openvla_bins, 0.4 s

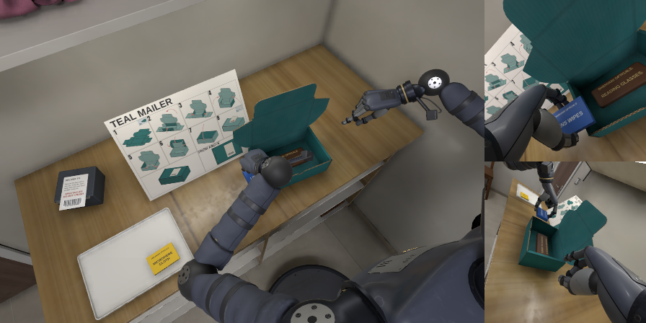R 383 -129 902, -26 48 83, -96 -14 -22, 10, tips 18 48 123, 23 100 126, 5 47 123, -10 41 60, -22 40 54. L 51 35 860, 0 51 86, 42 78 -46, 53, tips 15 -12 125, 24 -79 126, 6 -79 125, -10 -43 56, -22 -42 51. Base. Camera 870, -1 -50 -86

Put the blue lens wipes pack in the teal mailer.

128 128 128 128 128 128 37 128 128 128 128 128 128 128 128 128 128 128 128 128 128 128 189 89 153 128 130 130 100 128 128 128 128 128 128 128 128 128 128 128 128 128 128 128 128 128 128
